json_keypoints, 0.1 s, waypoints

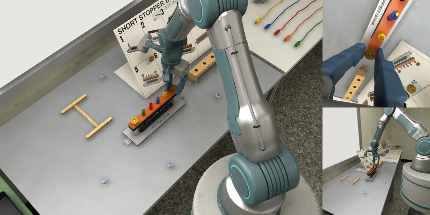R 527 -148 98, 0 1 -100, 95 32 0, 26. Camera -98 416 1187, 43 -36 -82, -64 -77 0
{"arm": {"points": [526.7, -148.9, 218.5, 504.8, -155.4, 98.4, 548.8, -140.5, 98.5]}}

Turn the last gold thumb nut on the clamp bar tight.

{"arm": {"points": [526.3, -147.8, 218.2, 510.0, -152.6, 98.1, 543.1, -141.7, 98.3]}}
